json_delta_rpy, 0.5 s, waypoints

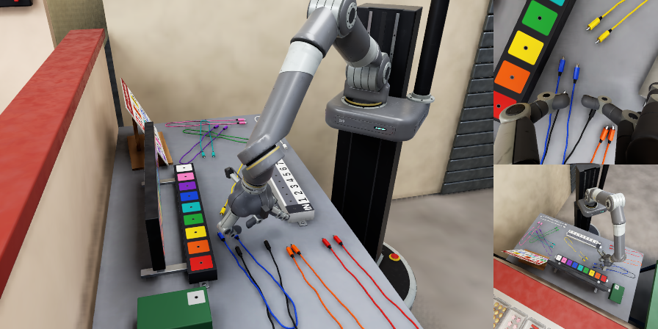R 638 -114 859, -16 -28 -95, -93 37 4, 18, tips 0 -22 158, 30 125 157, 0 19 160, -30 122 159. Base. Camera 1370 367 1535, -74 -47 -48, -53 85 -1

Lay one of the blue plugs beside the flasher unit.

{"arm": {"position": {"x": -3.7, "y": -2.1, "z": 0.3}, "rotation": {"roll": -6.2, "pitch": 4.2, "yaw": 2.4}, "grip": 0.13, "thumb": {"thumb_x": 0.0, "thumb_y": -0.3, "thumb_z": 0.1}, "index": {"index_x": 0.0, "index_y": 0.3, "index_z": 0.5}, "middle": {"middle_x": 0.0, "middle_y": 0.7, "middle_z": 0.3}, "ring": {"ring_x": 0.0, "ring_y": 3.7, "ring_z": -3.7}}, "base": {"forward": 0.3, "left": 0.0, "turn_left": 0.0}}
